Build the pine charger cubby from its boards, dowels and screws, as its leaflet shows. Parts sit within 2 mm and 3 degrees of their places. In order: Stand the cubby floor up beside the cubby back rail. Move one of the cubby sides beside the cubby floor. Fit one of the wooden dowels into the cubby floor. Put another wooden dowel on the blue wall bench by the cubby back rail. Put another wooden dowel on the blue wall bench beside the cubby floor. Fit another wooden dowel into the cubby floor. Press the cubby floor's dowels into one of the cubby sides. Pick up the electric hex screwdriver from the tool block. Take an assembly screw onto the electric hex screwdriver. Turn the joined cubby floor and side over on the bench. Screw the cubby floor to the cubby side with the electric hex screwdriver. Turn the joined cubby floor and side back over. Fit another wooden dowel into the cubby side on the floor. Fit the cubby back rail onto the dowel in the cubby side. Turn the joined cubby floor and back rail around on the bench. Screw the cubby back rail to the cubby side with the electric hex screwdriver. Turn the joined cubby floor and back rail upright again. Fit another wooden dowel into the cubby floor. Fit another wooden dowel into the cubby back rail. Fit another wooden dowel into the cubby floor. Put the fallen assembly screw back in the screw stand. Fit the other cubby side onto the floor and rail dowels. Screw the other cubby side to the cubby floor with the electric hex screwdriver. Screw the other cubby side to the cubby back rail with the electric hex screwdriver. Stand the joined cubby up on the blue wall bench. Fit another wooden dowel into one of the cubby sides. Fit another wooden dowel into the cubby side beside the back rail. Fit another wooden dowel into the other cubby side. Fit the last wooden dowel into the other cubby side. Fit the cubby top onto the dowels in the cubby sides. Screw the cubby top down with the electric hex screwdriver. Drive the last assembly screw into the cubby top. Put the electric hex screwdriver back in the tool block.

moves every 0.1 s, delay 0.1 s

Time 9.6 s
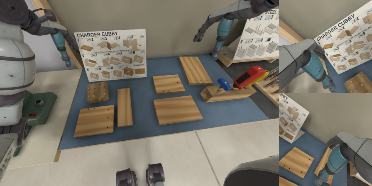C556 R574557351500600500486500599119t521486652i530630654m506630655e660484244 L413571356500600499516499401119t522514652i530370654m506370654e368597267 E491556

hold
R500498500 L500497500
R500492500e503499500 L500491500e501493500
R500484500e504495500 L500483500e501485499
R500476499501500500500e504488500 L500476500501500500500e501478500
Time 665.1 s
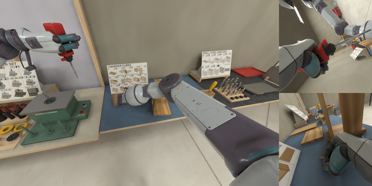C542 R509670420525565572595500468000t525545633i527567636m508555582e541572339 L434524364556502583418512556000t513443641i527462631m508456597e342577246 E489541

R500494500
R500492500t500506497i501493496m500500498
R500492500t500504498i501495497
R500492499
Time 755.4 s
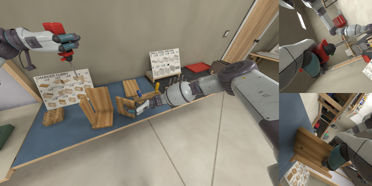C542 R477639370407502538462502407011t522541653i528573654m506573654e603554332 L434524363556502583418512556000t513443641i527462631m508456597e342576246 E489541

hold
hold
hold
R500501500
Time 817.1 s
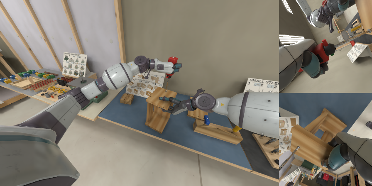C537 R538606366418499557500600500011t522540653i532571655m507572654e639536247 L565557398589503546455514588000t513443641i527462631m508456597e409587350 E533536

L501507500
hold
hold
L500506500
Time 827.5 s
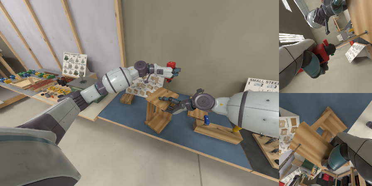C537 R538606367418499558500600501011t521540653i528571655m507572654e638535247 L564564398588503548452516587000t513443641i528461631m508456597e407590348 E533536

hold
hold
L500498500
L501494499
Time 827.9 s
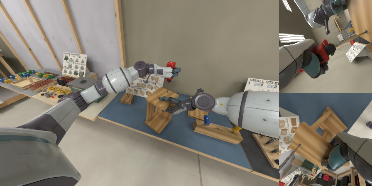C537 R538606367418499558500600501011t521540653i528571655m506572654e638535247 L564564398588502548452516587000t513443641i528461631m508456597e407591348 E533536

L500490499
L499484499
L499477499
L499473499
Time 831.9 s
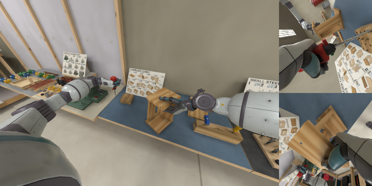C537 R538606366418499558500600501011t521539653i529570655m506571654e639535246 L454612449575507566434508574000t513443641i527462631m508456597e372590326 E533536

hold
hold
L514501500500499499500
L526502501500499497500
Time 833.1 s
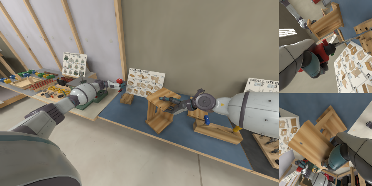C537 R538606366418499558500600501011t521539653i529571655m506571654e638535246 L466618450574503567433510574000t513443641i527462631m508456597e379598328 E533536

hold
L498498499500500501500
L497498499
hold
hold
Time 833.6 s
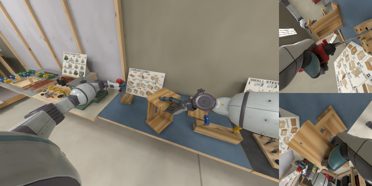C537 R538606366418499558500600501011t521539653i529571655m506571654e638535246 L466618450574503567433510574000t513443641i527462631m508456597e379597328 E533536

L500499499
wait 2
L499500500
L499501499
L500501499
L500501499
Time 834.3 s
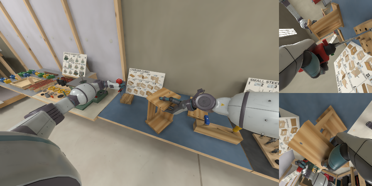C537 R538606366418499558500600501011t521539653i529570655m506571654e638535246 L465618449574503567433510574000t513443641i527462631m508456597e379597328 E533536

L500501500
L500502500
L500502500
L500504499
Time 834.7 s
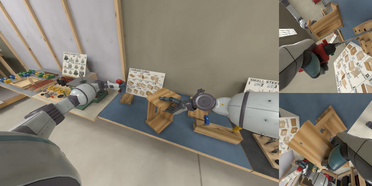C537 R538606366418499558500600501011t521539653i529571655m506571654e638535246 L466619449574503567433510574000t513443641i527462631m508456597e379598328 E533536

Rt504540482m500489495 L500505499
hold
L500505500
hold
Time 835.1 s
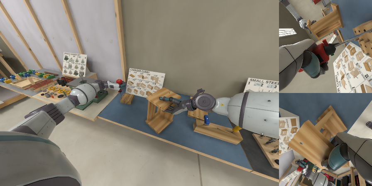C537 R538606367418499558500600501011t521539653i529571655m506571654e638535247 L466619450574505567433510574000t513443641i527462631m508456597e379598328 E533536

hold
hold
hold
L499505499
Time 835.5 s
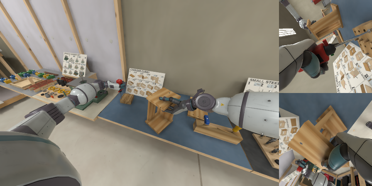C537 R538606366418499558500600501011t521539653i529571655m505571654e638535247 L466619450574505567433510574000t513443640i527462631m508456597e379597329 E533536

hold
hold
hold
hold
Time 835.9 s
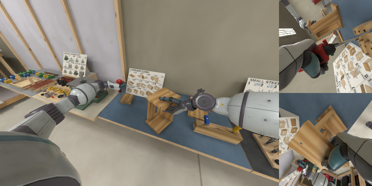C537 R538606366418499558500600501011t521539653i529571655m505571654e638535247 L466619450574505567433510574000t513443640i527462631m508456597e379597329 E533536

hold
hold
hold
hold
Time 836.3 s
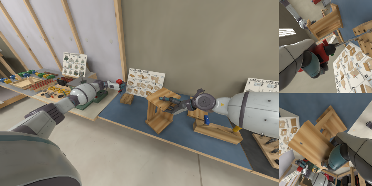C537 R538606366418499558500600501011t521539653i529571655m505571654e638535247 L466619450574505567433510574000t513443640i527462631m508456597e379597329 E533536

hold
hold
hold
hold
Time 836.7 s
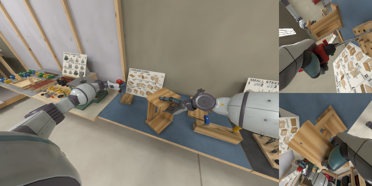C537 R538606366418499558500600501011t521539653i529571655m505571654e638535247 L466619450574505567433510574000t513443640i527462631m508456597e379597329 E533536

hold
hold
hold
hold
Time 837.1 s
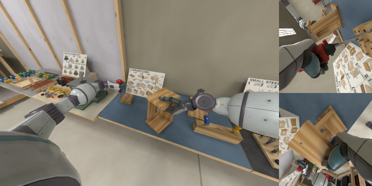C537 R538606366418499558500600501011t521539653i529571655m505571654e638535247 L466619450574505567433510574000t513443640i527462631m508456597e379597329 E533536

hold
hold
hold
hold
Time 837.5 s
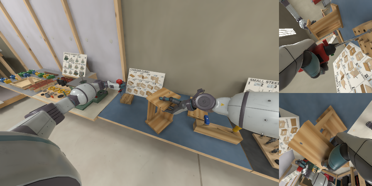C537 R538606366418499558500600501011t521539653i529571655m505571654e638535247 L466619450574505567433510574000t513443640i527462631m508456597e379597329 E533536

hold
hold
L500502500
L501500500
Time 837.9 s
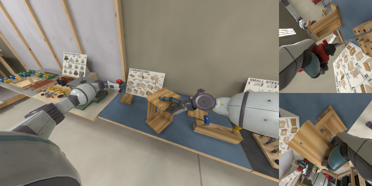C537 R538606366418499558500600501011t521540653i529571655m505571654e638535247 L466619450574505567433510574000t513443640i527462631m508456597e379597329 E533536

L501498500
L500497499
Rt503540483
L500497500
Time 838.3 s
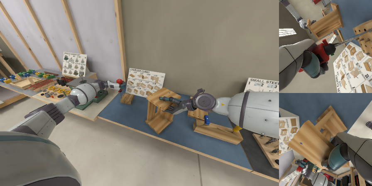C537 R538606366418500558500600500011t521539653i529571655m505571654e638535246 L466619449574504567433510574000t513443641i527462631m508456597e379597328 E533536

L500498500
L500500500
L500502499
L500503499
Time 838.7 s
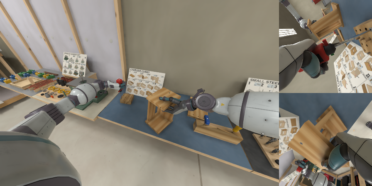C537 R538606366418500558500600500011t521540653i529571655m505571654e638535246 L466618449574503567433510574000t513443641i527462631m508456597e379598328 E533536

L500503499
L500503500
L500503500
L500503500
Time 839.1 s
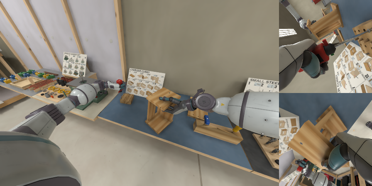C537 R538606366418499558500600500011t521540653i529571655m505571654e638535246 L466620449574503567433510574000t513443641i527462631m508456597e380598328 E533536

L499503499
hold
hold
hold
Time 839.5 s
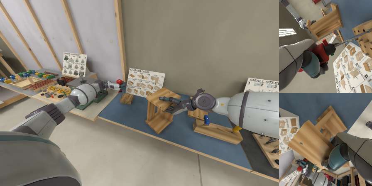C537 R538606366418499558500600500011t521540653i529571655m505571654e638535247 L466620450574504567433510574000t513443641i527462631m508456597e380598328 E533536

hold
L500501500
L500499500
L500497500
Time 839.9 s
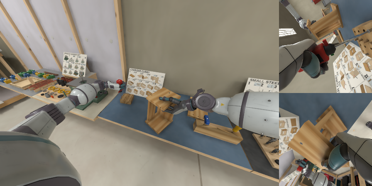C537 R538606366418499558500600500011t521540653i529571655m505571654e638535247 L466620450574504567433510574000t513443641i527462631m508456597e380598328 E533536

L499495499
L499492499
L500489499
L500486500
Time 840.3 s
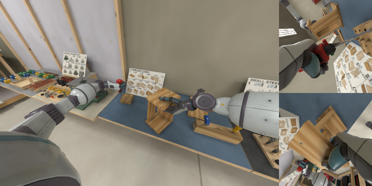C537 R538606366418500558500600500011t521540653i529571655m505571654e639535246 L466618449574503567433510574000t513443641i527462631m508456597e379598328 E533536

L500483500
L499481500
L500480499
L500481499
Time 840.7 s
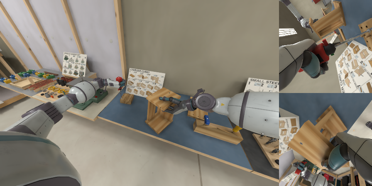C537 R538606366418499558500600500011t520540653i529571655m505571654e638535246 L466612449574503567433510574000t513443641i527462631m508456597e377595328 E533536

L500482499
L499483500
L500485500
L500491499
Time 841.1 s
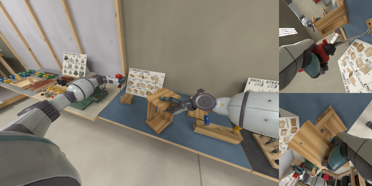C537 R538606366418499558500600500011t521540653i529571655m505571654e638535246 L466605449574503567433510574000t513443641i527462631m508456597e375592328 E533536

hold
hold
hold
L512485486500502501500
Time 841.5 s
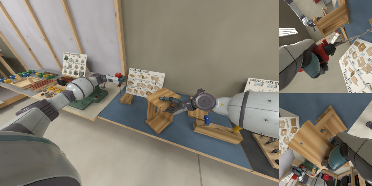C537 R538606366418499558500600500011t520539653i529571655m505571654e638535246 L466603449574503567433510574000t513443641i527462631m508456597e375591328 E533536

L525472472500503501500
L532463464499504501500
L532464462499505501500
L532464463499505500500
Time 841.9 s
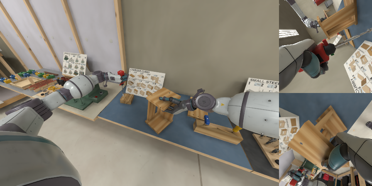C537 R538606366418499558500600500011t520540653i529571655m505571654e639535246 L476592439577504564436510576000t513443641i527462631m508456597e370587326 E533536

L532466464500505500500e488482496
L532465464500505500500e491482499
L532463464500505501500e494484501
L532464463499505501500e496486502
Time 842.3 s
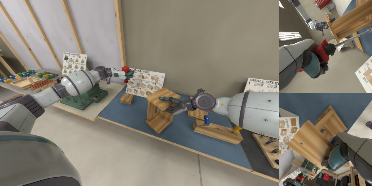C537 R538606366418499558500600500011t520539653i529571655m505571654e639535246 L489578424581504559441510580000t513443641i527462631m508456597e365580324 E533536

L532464464499505500500e498487503
L532465464499505500500e500488505
L532465464500505500500e503490507
L532465464500505500500e505491508
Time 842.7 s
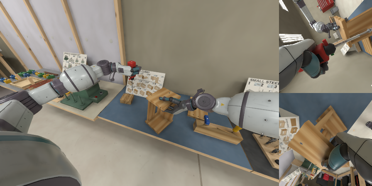C537 R538606366418499558500600500011t520539653i529571655m505571654e638535246 L503564409584504554446511583000t513443641i527462631m508456597e364575325 E533536

L532464464500505500500
L532465464500505501500
L531467465499505501500
L526478470499504500500
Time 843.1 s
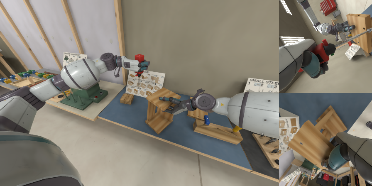C537 R538606366418499558500600500011t520539653i529571655m505571654e638536246 L516551394587504549451510587000t513443641i527462631m508456597e366572329 E533536

L519491478500503500500
L510499488
L503498496
hold
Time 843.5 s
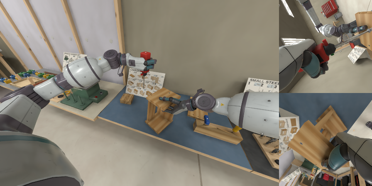C537 R538606366418499558500600500011t520539653i529571655m505571654e638535246 L523547387589503546454511588000t513443641i527462631m508456597e369572332 E533536

L500500499499501501500
hold
hold
L511499501
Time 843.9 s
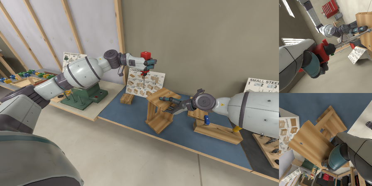C537 R538606366418499558500600500011t520539653i529571655m505571654e638535246 L523547387589504545455511588000t513443641i527462631m508456597e370572332 E533536

L523499501500500500500
L532499501
L530500501499500500500
L522503500
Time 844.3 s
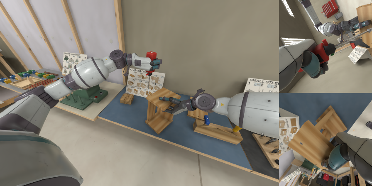C537 R538606366418499558500600500011t520539653i529571655m505571654e638535246 L533547387589503545455511589000t513443641i527462631m508456597e376576336 E533536

L512507499
L504505499
hold
hold
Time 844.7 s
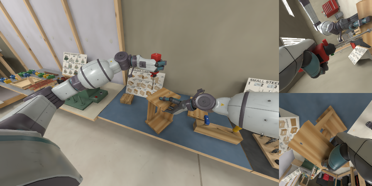C537 R538606366418500558500600500011t520539653i529571655m505571654e639535246 L537549387589503545455512588000t513443641i527462631m508456597e382579339 E533536

L500500500
hold
L500502500
L501503501499500501500
L501503501498500501500
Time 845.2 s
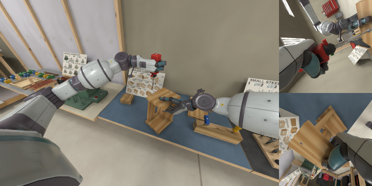C537 R538606366418499558500600500011t520539653i529571655m505571654e638535246 L537550387589503545455512588000t513443641i527462631m508456597e382579339 E533536

L501502500
hold
hold
L499499500
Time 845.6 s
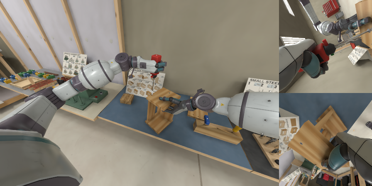C537 R538606366418499558500600500011t520539653i529571655m505571654e638535246 L538551388589504545455513588000t513443641i527462631m508456597e382579339 E533536

hold
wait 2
L500502499
L500504499
L500505499500500501500
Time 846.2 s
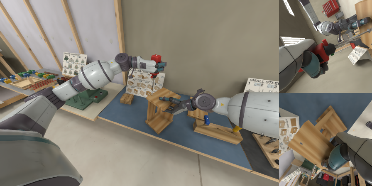C537 R538606366418499558500600500011t520539653i529571655m505571654e638535246 L538552388589504545455513588000t513443641i527462631m508456597e382579339 E533536

L499504499
L499503499
hold
hold
